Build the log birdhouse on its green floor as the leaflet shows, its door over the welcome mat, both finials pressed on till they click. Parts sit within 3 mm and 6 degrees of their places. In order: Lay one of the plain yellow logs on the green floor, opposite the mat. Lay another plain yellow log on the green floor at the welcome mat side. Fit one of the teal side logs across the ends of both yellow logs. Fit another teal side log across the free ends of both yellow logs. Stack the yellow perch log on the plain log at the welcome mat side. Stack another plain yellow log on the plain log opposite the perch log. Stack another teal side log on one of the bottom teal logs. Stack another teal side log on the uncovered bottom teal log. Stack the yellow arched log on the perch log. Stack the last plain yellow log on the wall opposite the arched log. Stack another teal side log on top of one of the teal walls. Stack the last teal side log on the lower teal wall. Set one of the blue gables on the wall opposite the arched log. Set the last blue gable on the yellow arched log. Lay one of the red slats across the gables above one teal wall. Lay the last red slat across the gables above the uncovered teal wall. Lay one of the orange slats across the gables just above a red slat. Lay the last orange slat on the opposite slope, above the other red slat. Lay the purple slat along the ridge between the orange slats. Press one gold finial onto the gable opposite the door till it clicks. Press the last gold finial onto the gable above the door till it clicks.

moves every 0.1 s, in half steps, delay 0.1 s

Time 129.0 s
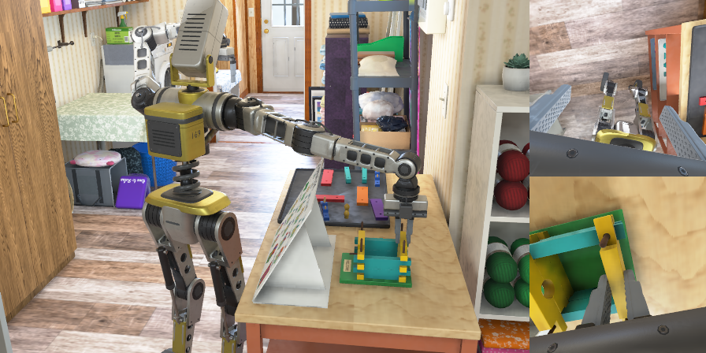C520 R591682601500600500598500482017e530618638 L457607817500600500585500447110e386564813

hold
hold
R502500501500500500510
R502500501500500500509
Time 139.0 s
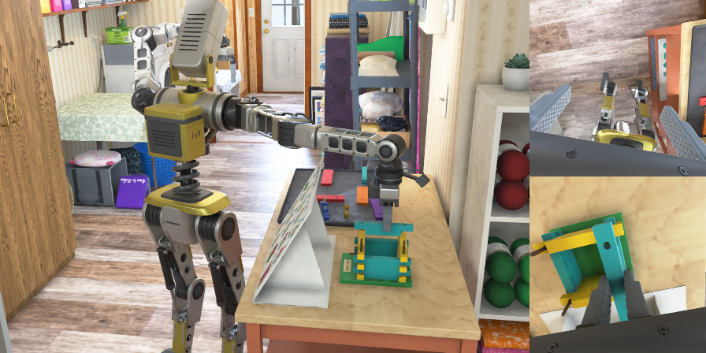C520 R577666588500600500482500402017e519612632 L457607817500600500585500447110e386564813

R503548499
R501538498
R498542499
R500548500
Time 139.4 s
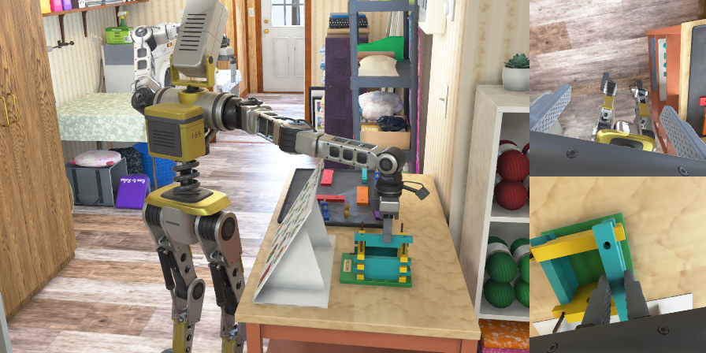C520 R577676588500600500482500402017e520617632 L457607817500600500585500447110e386564813

R501538498
R500520500
hold
R500502500
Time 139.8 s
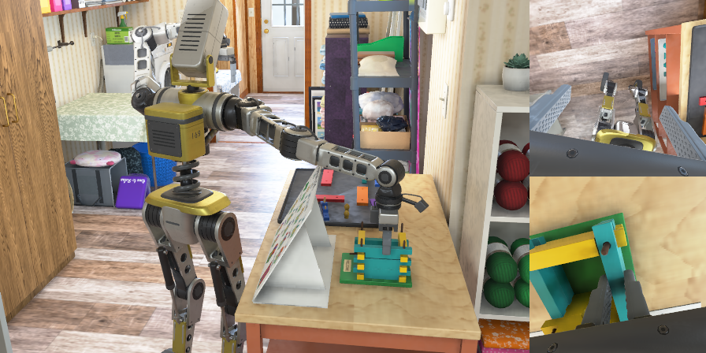C520 R577683588500600500482500402017e520619633 L457607817500600500585500447110e386564813

hold
hold
R500500500500500500510
R500500500500500500509
hold
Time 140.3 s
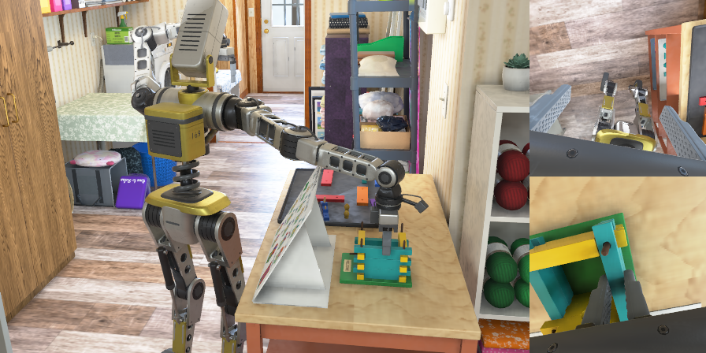C520 R577683588500600500482500402026e521619633 L457607817500600500585500447110e386564813

hold
R500496500
R500476500
R500454504500498500500
R503440529500490500500
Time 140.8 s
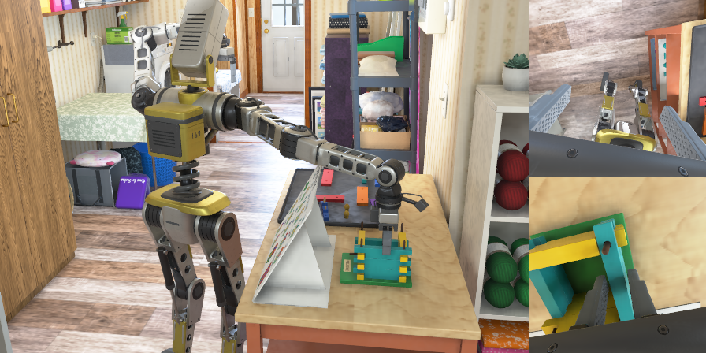C520 R577679588500600500482500402026e520616632 L457607817500600500585500447110e386564813

R507440561500482500500e454470481
R511460595500476500500e454478481
R512484619500474500508e460484486
R514498631502472501500e475494492
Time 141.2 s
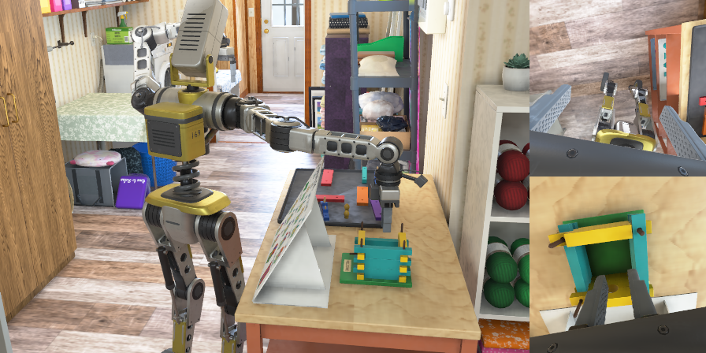C520 R579669603500600499496499400027e510611628 L457607817500600500585500447110e386564813

R515500633502472501500
R515502633502472501500
R515504633502470501500
R515506633502470501500e527502509
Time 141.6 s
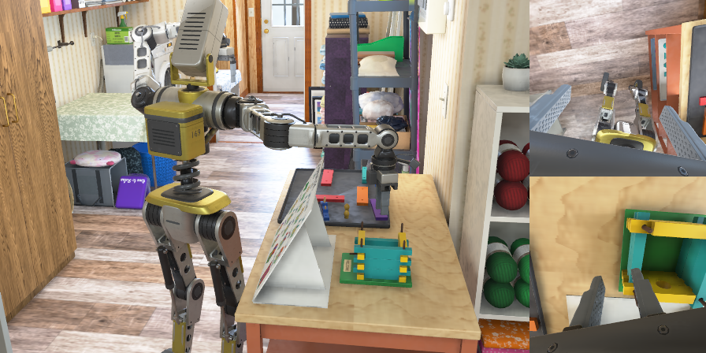C520 R581669631500600499517499401034e510609628 L457607817500600500585500447110e386564814

R515508632502470501500e536506513
R515510632502472501500e549510518
R515512632502472501500e554508522
R514514631500470500500e561502529
